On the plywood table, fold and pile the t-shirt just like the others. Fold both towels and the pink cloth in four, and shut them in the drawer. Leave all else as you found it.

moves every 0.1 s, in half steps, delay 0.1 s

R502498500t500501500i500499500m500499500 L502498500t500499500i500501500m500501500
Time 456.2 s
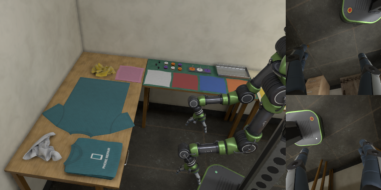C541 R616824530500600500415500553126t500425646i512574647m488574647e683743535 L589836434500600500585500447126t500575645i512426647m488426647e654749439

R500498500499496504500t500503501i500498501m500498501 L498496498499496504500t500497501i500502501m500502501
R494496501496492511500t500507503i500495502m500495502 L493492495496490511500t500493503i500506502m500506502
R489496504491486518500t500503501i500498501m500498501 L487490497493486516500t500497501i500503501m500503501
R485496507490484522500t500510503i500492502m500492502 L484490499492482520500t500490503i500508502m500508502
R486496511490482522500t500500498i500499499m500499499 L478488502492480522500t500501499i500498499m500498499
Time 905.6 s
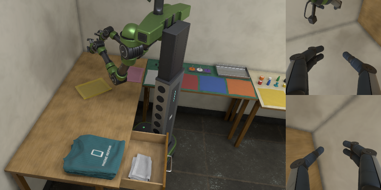C541 R401768769455534583532420551048t500467646i512532647m488532647e502761689 L389759710454513588471592472048t500533646i512468647m488468647e466770602

R520522490466530513500 L535524501467528521500
R520524486466530513500 L535524499467528521500
R519524482467530511500t500501500 L534526497467526519500t500499500i500501500
R518526480467530511500 L532528496467526519500
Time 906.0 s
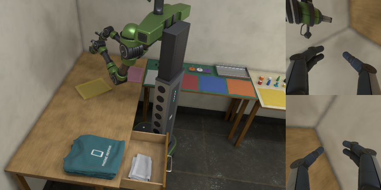C541 R405772768466547581547434558048t500467646i512532647m488532647e502761689 L395763711466524591456581462048t500533646i512468647m488468647e467770602

R518526478467530511500 L531528494467526517500
R518526476466530511500 L531530492467526517500
R517526472467528509500i500499500m500499500 L530530488469526517500i500501500m500501500
R514526471467528509500 L528532486469528517500
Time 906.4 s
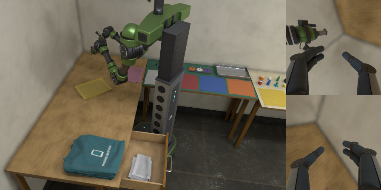C541 R408777765476560576561448560047t500468646i512532647m488532647e502761689 L400768710476538589442568455047t500532646i512469647m488468647e468770602

R514526467467528507500 L527532484468528515500
R513526465467528507500 L527532482468526515500
R513526463467528507500t500501500 L527530482468526515500t500499500
R513524463467526507500 L524530479468526515500
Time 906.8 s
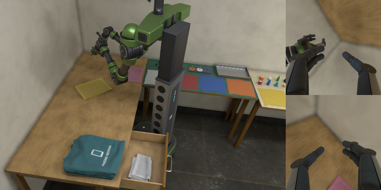C541 R410782759485573567572462558046t500468646i512531647m488531647e502760689 L405774708485552584430554454046t500532646i512469647m488469647e469770602

R512524461468526504500 L524530479468526513500
R510522459468526504500 L523530475467526511500
R510522457468526502500i500499500m500499500 L522530475467526511500i500501500m500501500
R509520455468526502500 L521528473469526510500
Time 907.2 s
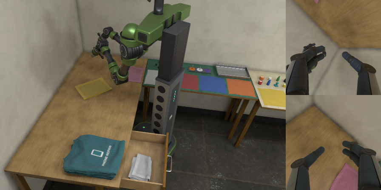C541 R412786753492583554581474552045t500468646i512531647m488531647e502761689 L409780704493566575420541456045t500531646i512469647m488469647e469770603

R509518455468526502500 L519528472469524510500
R509518453469526500500 L518528470469524510500
R507516454469526500500t500501500m500499500 L518526468469524508500t500499500m500501500
R507514454469524500500 L518526468469524508500
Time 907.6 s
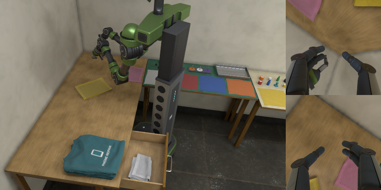C541 R413790746498592540588483544045t500468646i512530647m488530647e501760689 L412785700498578563412529462045t500531646i512470647m488470647e470770603

R505512454469524500500 L516524468469524508500
R507512452469524500500 L516524468471524506500
R507512452471524498500i500499500 L514522467471524506500i500501500
R507512452471522498500 L513520465471524506500
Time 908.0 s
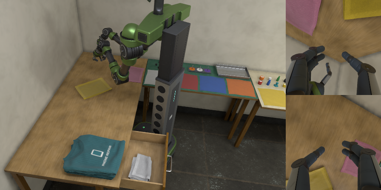C541 R414793738502597523594490534044t500469646i512530647m488530647e501760688 L414789694502587549406519470044t500531646i512470647m488471647e470770603

R505510452473522495500 L513518465473522506500
R505508452473522495500 L513518465472522504500
R505506452473522495500t500501500i500499500m500499500 L511518465472522504500t500499500m500501500
R505506452473522495500 L509516465472522504500
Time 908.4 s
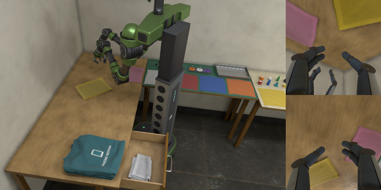C541 R415795730506600507597492523043t500469646i512530647m488530647e501760688 L416793689505594534403513480043t500531646i512471647m488471647e470770603

R505506454473520495500 L509516465472522504500
R505506454474520495500 L509516465472520502500
R505506462478516494500 L508514470478516500500
R503504475 L506508480486510501500
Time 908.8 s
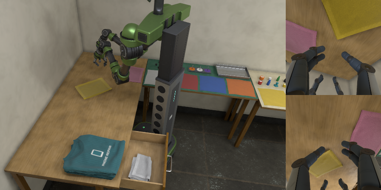C541 R415796722509599491599492513042t500470646i512529647m488529647e501760688 L418796683507598518401509490042t500530646i512471647m488471647e471770604

R502500487
R501498494498502500500
hold
hold
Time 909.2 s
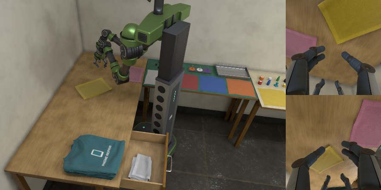C541 R415796720510599487599491510042t500470646i512529647m488529647e501760688 L418797681507599514401508493042t500530646i512471647m488471647e471770603

B500500501
B501499508
B503497521
B505495536
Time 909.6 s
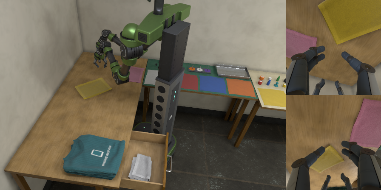C541 R414796719510599487599492511042t500470646i512529647m488529647e499760687 L417796680507599514401508491042t500530646i512471647m488471647e471770602

B506494549
B508493560
B509491568
B510491574
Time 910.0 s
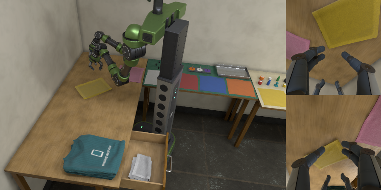C541 R396796702512599489596492526042t500470646i512529647m488529647e484760684 L406797664505599515403508477042t500530646i512471647m488471647e470770596

B510491576
B510491574
B509491569
B508492561
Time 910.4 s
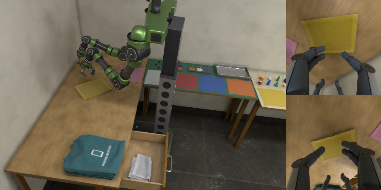C541 R376796675514599492588491546042t500470646i512529647m488529647e466760676 L393797640501599515410508456042t500530646i512471647m488471647e472770587

B506494551
B505495538
B503497523
hold
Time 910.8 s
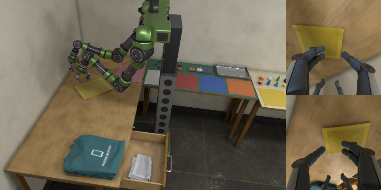C541 R367796656515599494581491558042t500470646i512529647m488529647e457760670 L389797623499599516417508444042t500530646i512471647m488471647e474770582

hold
hold
R502498500
hold
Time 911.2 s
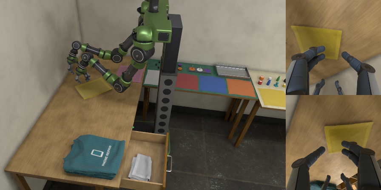C541 R367796655515599494581492558042t500470646i512529647m488529647e457761670 L389796623499599515418508444042t500530646i512471647m488471647e474770582

hold
R502500500 L502500500
R504510499e498510500 L502510500e498510500
R504526499e498526500 L504526499e498528500
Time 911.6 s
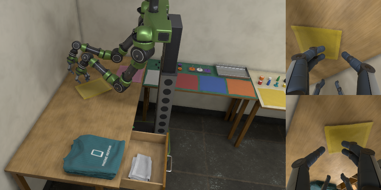C541 R367796655515599494581492558042t500470646i512529647m488529647e457761670 L389797623499599515418508444042t500530646i512471647m488471647e474770582

R504546499e498542500 L502548500e498544500
R502562498e498552500 L502562500e500554498
R500564498e498554500 L502564498e500556500
R502560498e498554500 L502560498e500556500
